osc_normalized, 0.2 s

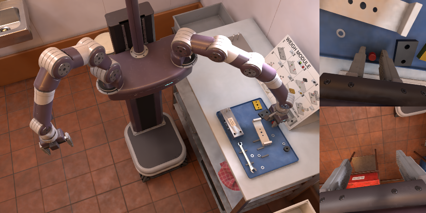R 239 -498 243, 0 0 -100, 0 100 0, 94. L 423 560 21, 0 -1 -100, -100 5 0, 31. Base. Camera 909 -224 1496, -48 15 -87, 37 93 -4

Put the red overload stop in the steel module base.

[0.000, 0.000, 0.000, 0.000, 0.000, 0.000, -1.00, -0.004, 0.002, -0.002, 0.000, 0.000, 0.000, 0.44, 0.000, 0.000, 0.000]
